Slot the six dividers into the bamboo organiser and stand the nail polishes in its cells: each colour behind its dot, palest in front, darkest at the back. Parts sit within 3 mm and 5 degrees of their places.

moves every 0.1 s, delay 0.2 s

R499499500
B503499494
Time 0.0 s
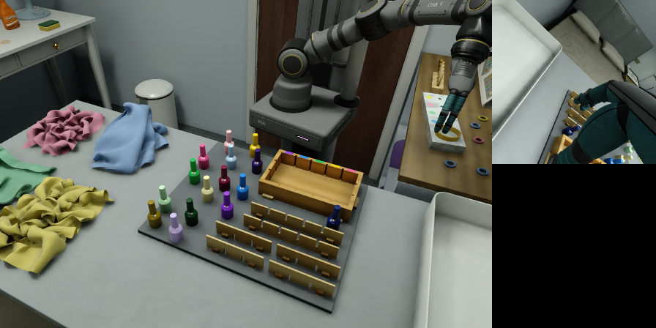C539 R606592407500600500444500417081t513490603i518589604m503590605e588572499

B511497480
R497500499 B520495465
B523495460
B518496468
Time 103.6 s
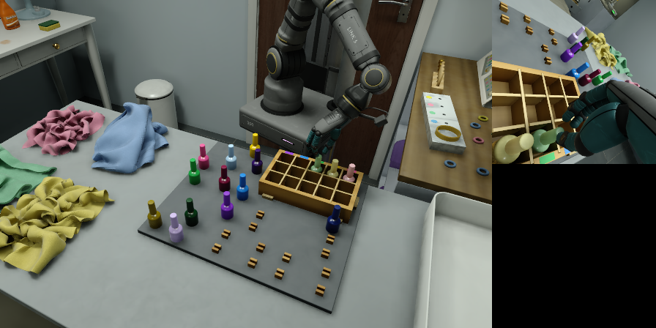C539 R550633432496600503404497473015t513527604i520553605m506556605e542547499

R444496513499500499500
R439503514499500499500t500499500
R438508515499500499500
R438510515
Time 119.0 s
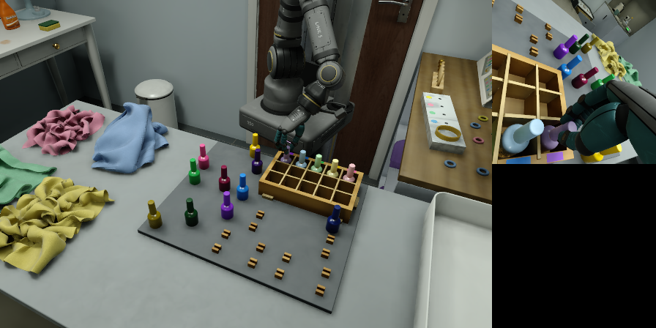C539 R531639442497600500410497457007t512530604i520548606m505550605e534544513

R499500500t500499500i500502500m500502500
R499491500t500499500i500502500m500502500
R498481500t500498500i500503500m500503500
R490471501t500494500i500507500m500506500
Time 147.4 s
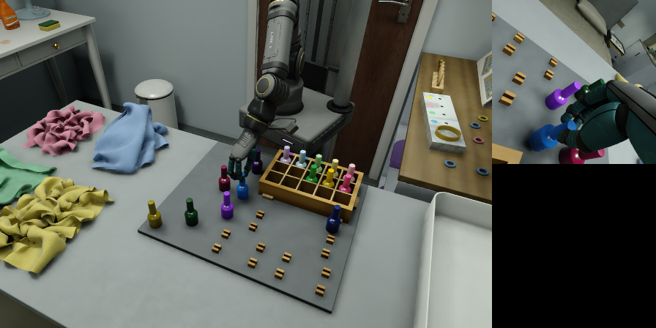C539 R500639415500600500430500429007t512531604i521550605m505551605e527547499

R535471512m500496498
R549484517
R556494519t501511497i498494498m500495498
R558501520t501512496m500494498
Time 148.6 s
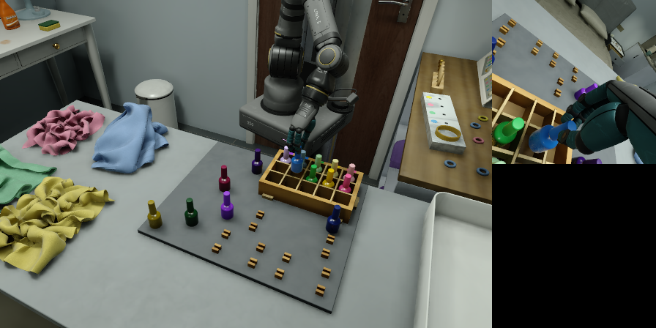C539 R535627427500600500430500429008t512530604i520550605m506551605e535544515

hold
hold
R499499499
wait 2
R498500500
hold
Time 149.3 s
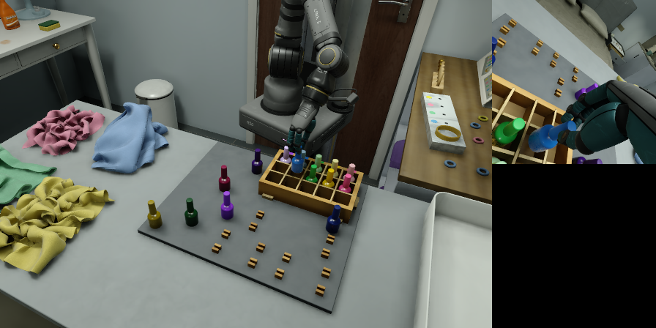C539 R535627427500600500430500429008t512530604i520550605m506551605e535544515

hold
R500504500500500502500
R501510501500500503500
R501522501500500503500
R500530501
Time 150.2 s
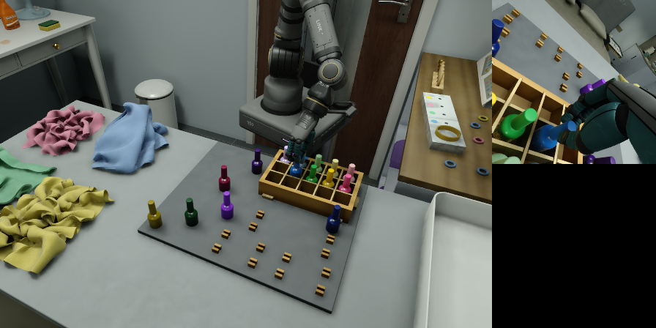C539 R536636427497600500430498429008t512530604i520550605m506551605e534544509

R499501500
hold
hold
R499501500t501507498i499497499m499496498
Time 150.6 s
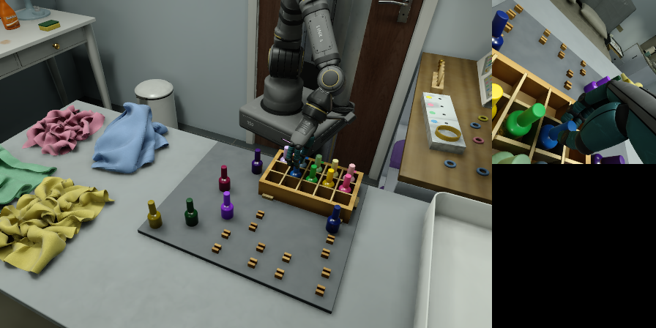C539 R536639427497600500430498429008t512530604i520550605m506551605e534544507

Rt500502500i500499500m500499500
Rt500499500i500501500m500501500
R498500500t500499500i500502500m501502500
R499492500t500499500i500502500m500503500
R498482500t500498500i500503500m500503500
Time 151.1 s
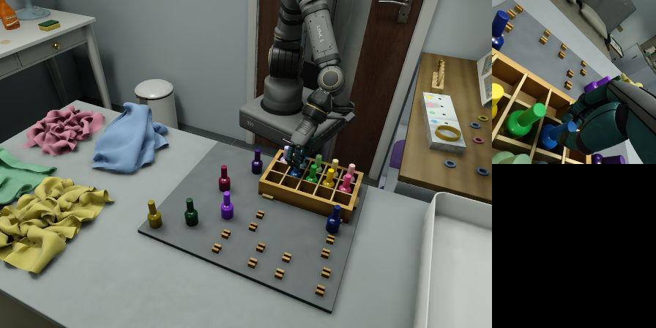C539 R536639427497600500430498429010t512528605i520550605m506551605e534544506

R495471498t500494500i500506500m500506500
R488466494t501494500i500505500m500504500
R474473484
R459484475500500499500
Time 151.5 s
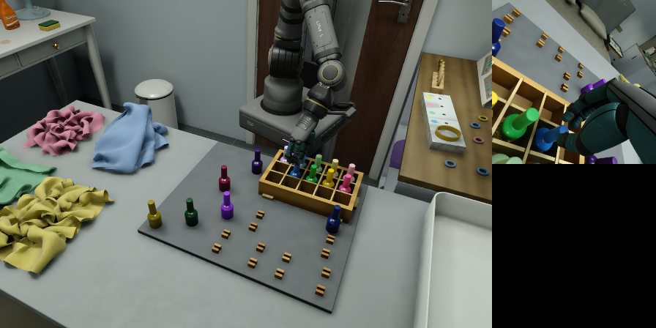C539 R535635427497600500430498429016t512526605i520554605m506555605e535544510

R448497468i500501500
R444504466500500499500
R443510465500500499500
R443513466
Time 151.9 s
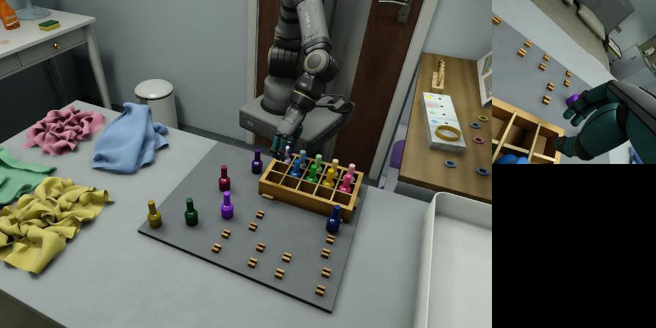C539 R524628420498600500430499429023t513521605i520557605m506558605e533544509

R444514466499500499500
R446515468499500499500
R454513473
R464511479499500499500
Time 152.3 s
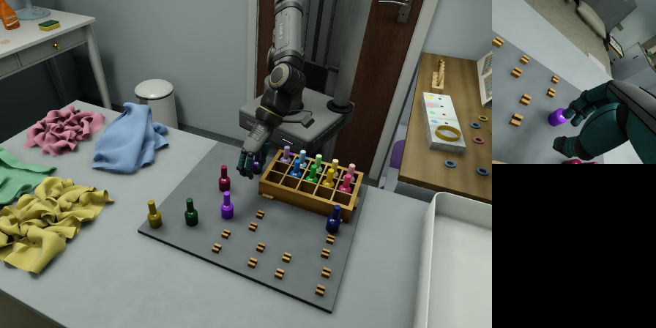C539 R505632407499600501430500429024t513521605i520558605m506558605e526547496

R479507487
hold
hold
R499499500
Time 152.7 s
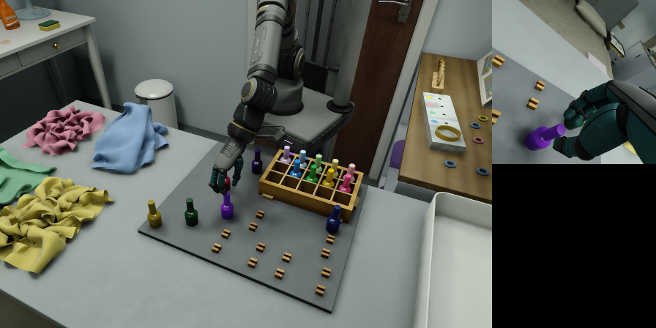C539 R492636399500600501430501429024t513521605i520558605m506558605e520552488

hold
hold
R500507500t500504500i500498500m500498500
R501513501t500506500i500496500m500496500
R501517501i500496500m500496500
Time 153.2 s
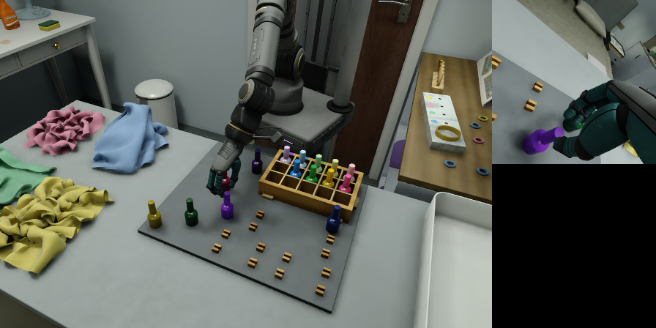C539 R491636398500600500430500429024t513521605i520558605m506558605e520552487

R500513501t500505500i500496500m500495500
R499508500t500505500i500495500m500495500
Rt500505500m500495500
R500501500t500500499i500495500m499500500
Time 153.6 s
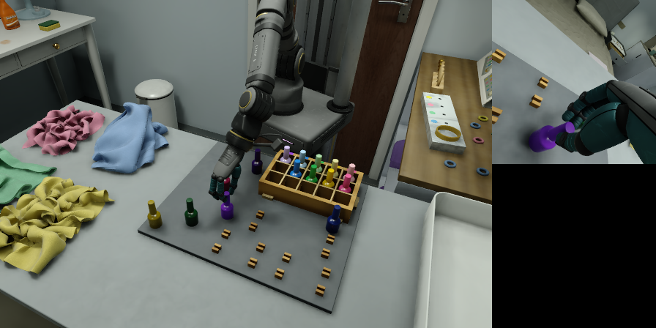C539 R491641399500600500430500429013t513527605i520553605m506553605e520553486

Rt500503499i499500500m500499500
Rt500508497i499498499m500497499
R499499500t501514496i499497498m500495498
R500492501t501512497
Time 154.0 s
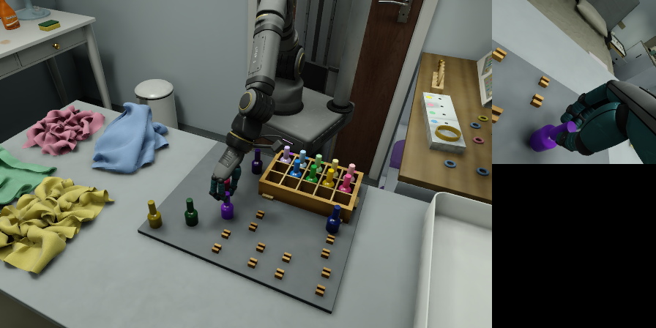C539 R491641398500600500430500429010t513528605i520550606m505551605e520554485

R502483503t501510497i499496499
R510473511i499495499m499494498
R520468520
R530468529
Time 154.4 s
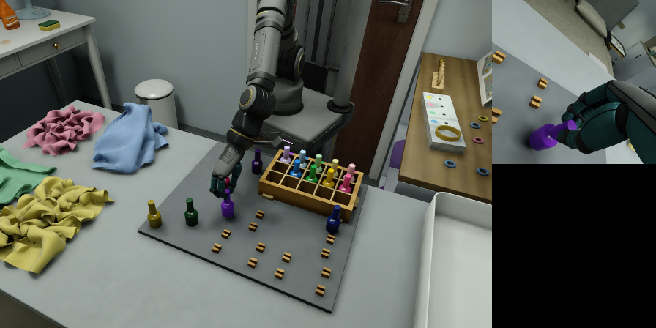C539 R492638399500600500430500429008t513530604i520551605m506551605e520553486

R536471534t501511496i499494498m500494497
R539476538t501512496
R541480540t501514496i499493498m500493497
R542484541
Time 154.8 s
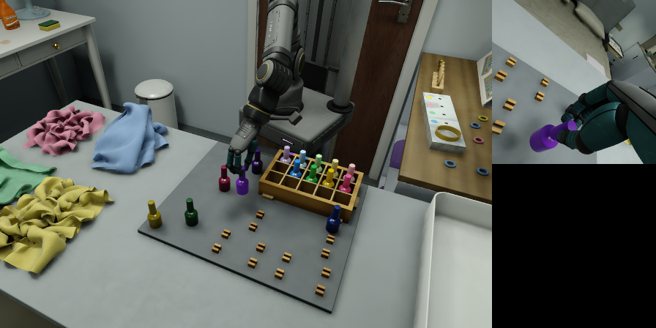C539 R502628409500600500430500429008t513530604i520550605m505551605e526547498

R542489541
R540496539t501513495
R536504535
R526512525
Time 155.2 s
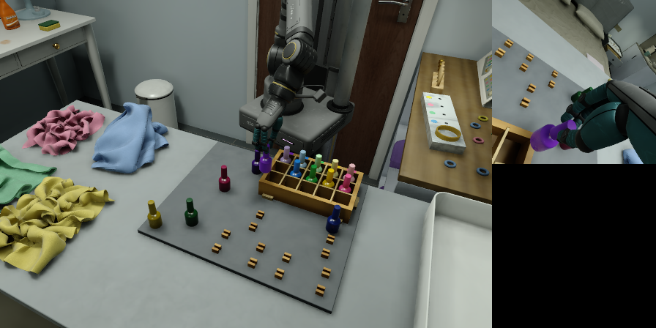C539 R517622423500600499430499428007t513530605i520550605m505551605e534544514

R515517515
R506514506
Rt500509497i499495498m500495497
hold
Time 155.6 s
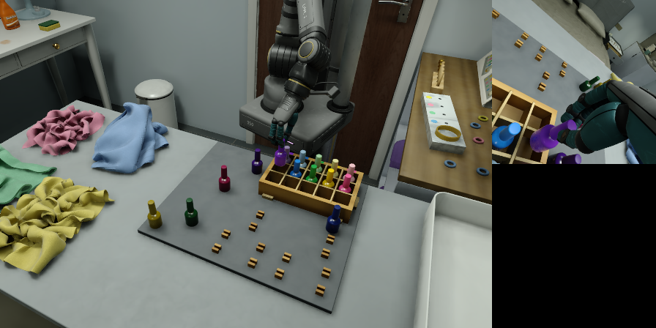C539 R525626432500600500430500429007t513530604i520550605m505551605e537544522

hold
hold
R499504500
R499510500499500500500
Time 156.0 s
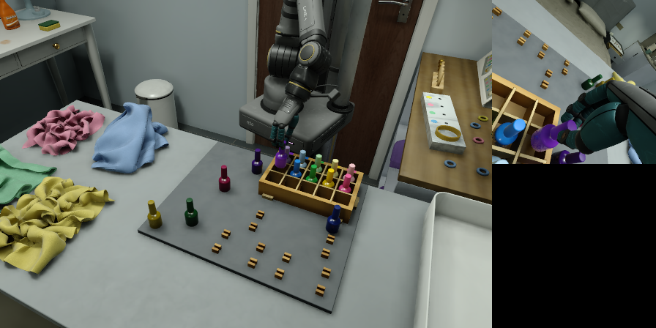C539 R526627432500600500430500429008t512530604i520550605m506551605e537544522

R499521500
R499529500
R499529500
R499522500
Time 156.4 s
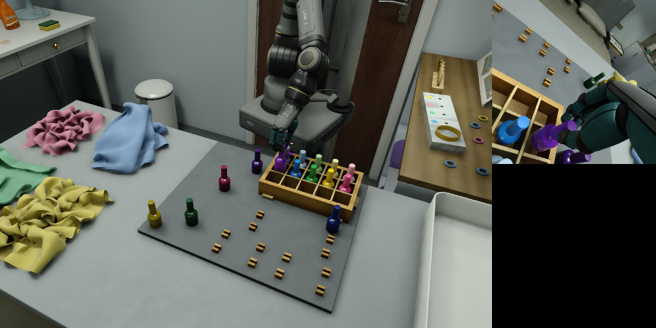C539 R526632432500600499430499429008t512530604i520550605m506551605e537544520

R500512500
hold
hold
hold
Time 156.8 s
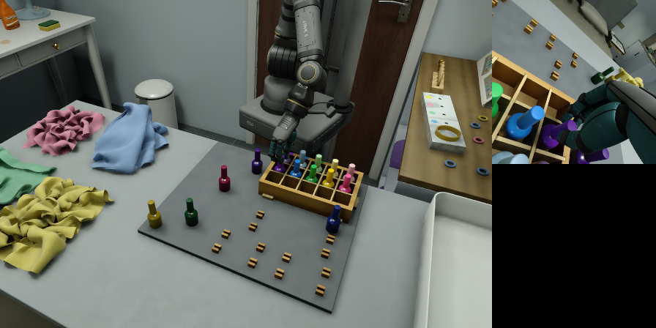C539 R526639432500600499430499429008t512530604i520550605m506551605e535544514

R499500500t501507498i499497499m500496499
R498501500t500502500i500499500m500499500
Rt500499500i500501500m500501500
R499499500t500499500i500501500m500501500
R499492500t500498500i500502500m500502500
R499483500t500498500i500503500m500503500
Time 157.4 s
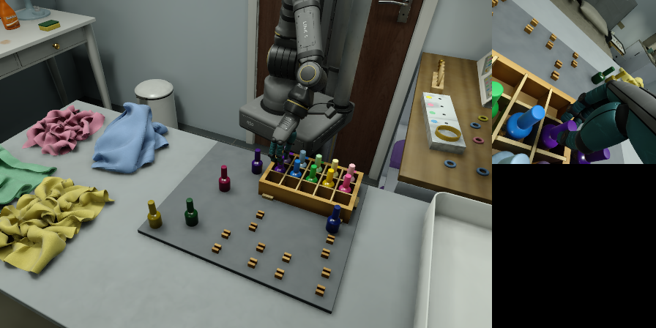C539 R526640432500600499430499429010t512529605i521551605m506552605e535544514

R496475499t500493500i500506500m500506500
R491474498m500505500
R476482495m500502500
R460493491
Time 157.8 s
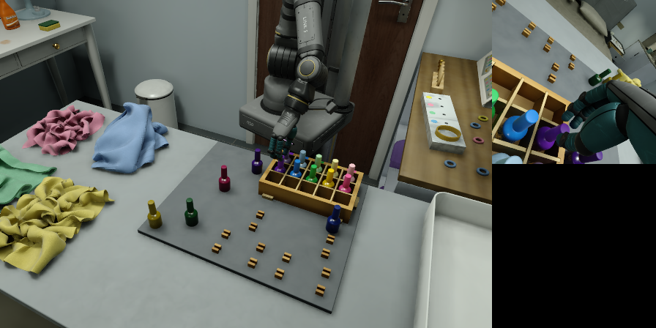C539 R525635432500600499430499429016t512526605i521554605m506555605e536544517

R446502488
R439508486t501500500
R438510486
R440510487500500500500
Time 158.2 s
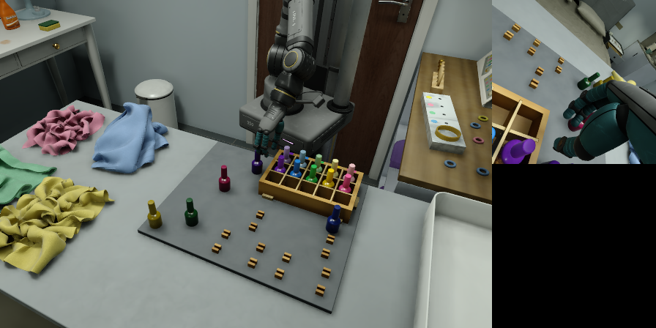C539 R514631429500600499430500429024t512521605i521558605m506557605e535544517

R449509489i499500500m500501500
R460507492
R476504496
R489501498
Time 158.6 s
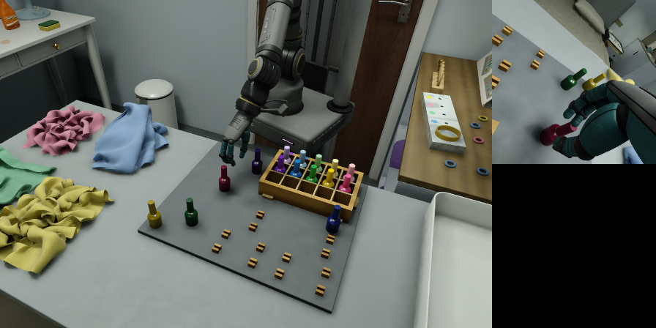C539 R494635424501600500430500428024t513521605i520558605m506557605e528544507

R496500500
hold
hold
R500507500t500504500i500497500m500497500
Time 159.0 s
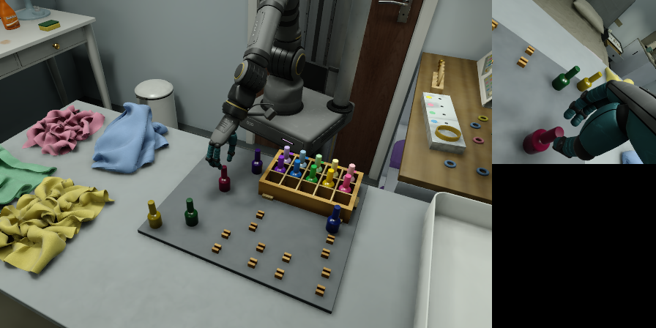C539 R488636423500600500430500428024t513521605i520558605m506558605e526545505

R501514500t500506500i500495500m500495500
R501517500t500506500
R500514500t500506500i500495500m500495500
R500508500t500506500i500495500m500495500
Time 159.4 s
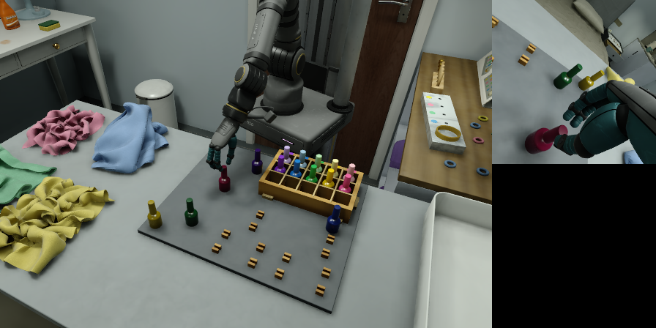C539 R488639422500600500430500428017t513525605i520554605m506555605e525545504

Rt500506500i500495500m500495500
Rt500501499i500494500m499500500
R499501500t500506498i500498499m500498499
Rt501511496i499497498m500496498
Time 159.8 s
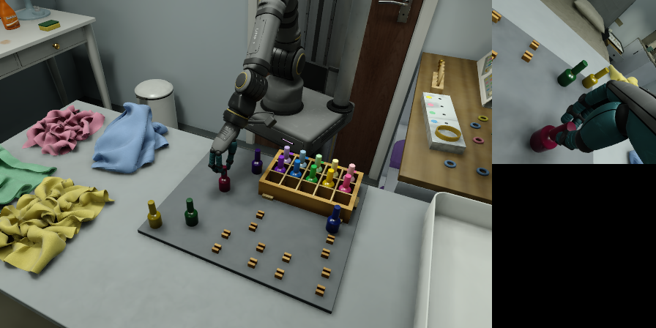C539 R488641422500600499430500429010t513528606i520550606m506551606e525546502

R499499500t501516494i499496497m500493497
R499491500t501516495i499494498
R500480500t501512496i499495498
R505469499
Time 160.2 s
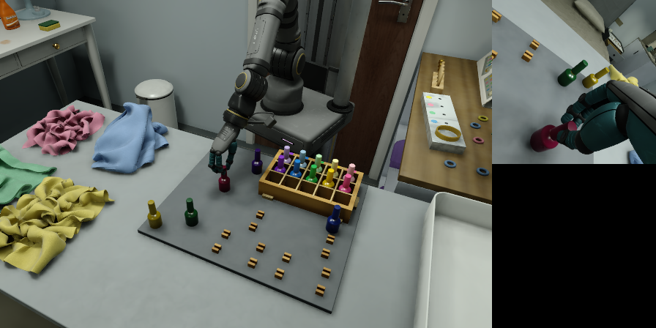C539 R488641422500600500430500428008t513530604i520550605m506551605e524546502

R514463496t501512496
R531464491
R547470487
R559478484
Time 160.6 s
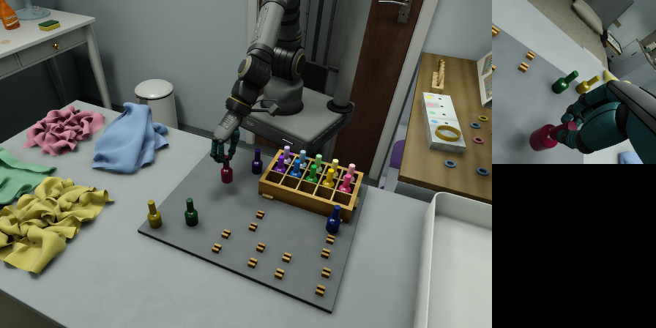C539 R491631422500600499430500429008t513530605i520549605m506551605e527545506

R563483483
R564487482t501514495i499494498
R564490482
R565493482
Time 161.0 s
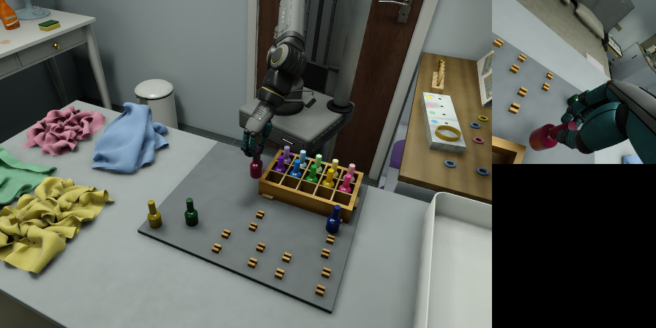C539 R511623417500600499430500429008t513530605i520549605m506551605e531544509

R565495482
R565497482
R565500482
R563505482
